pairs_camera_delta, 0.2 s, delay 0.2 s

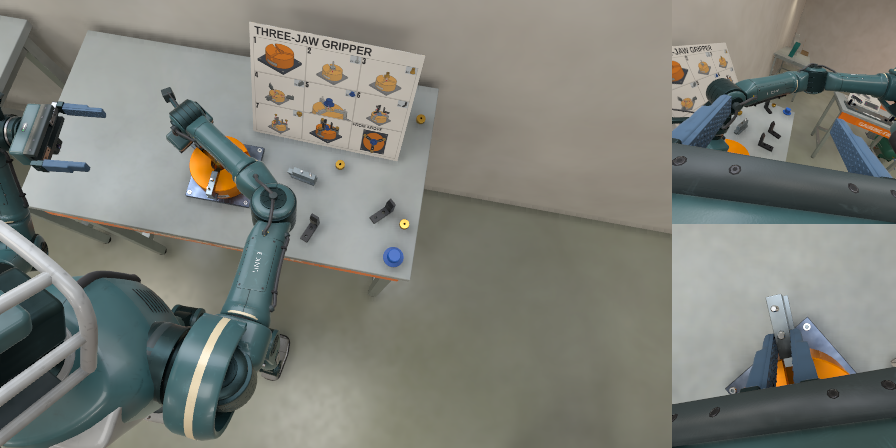R -381 -228 1091, -30 1 95, 65 -73 21, 16. L -471 -162 790, 100 7 5, -5 93 -37, 110. Base. Camera 1079, -1 -26 -97

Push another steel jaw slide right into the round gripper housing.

R: position x=+3 y=+3 z=+1 rotation rx=-2.6 ry=+2.6 rz=-0.7 grip=-15 | L: position x=+0 y=+0 z=+0 | base forward=+0 left=+0 turn_left=+0.0
